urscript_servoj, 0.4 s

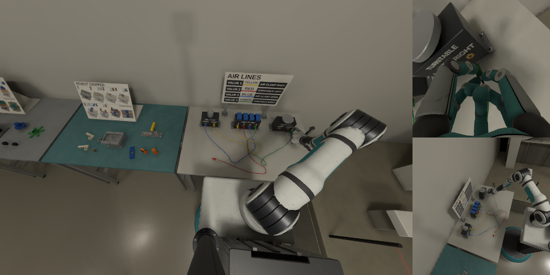R joints 47 66 89 105 33 35, 613 -399 59, 72 1 -70, -70 0 -72, 27, tips 0 -23 145, 10 1 144, -10 -14 110, 13 -19 86, -11 0 144. Torso joints 889. Base. Camera 10 190 940, 51 5 -86, 9 -100 0
servoj([0.8220, 1.1514, 1.5491, 1.8279, 0.5799, 0.6156])
rq_move(212)
set_thumb([0.000, -0.023, 0.145])
set_index([0.010, 0.001, 0.144])
set_middle([-0.010, -0.014, 0.110])
set_ring([0.013, -0.019, 0.086])
set_little([-0.011, 0.000, 0.144])
set_torso([0.889])
set_base([0.000, 0.000, 0.0000])

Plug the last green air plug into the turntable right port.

servoj([0.8145, 1.1545, 1.5381, 1.8235, 0.5745, 0.6285])
rq_move(209)
set_thumb([0.000, -0.024, 0.145])
set_index([-0.003, 0.002, 0.136])
set_middle([-0.013, -0.018, 0.101])
set_ring([0.012, -0.017, 0.094])
set_little([0.003, 0.002, 0.135])
set_base([0.000, 0.000, 0.0002])
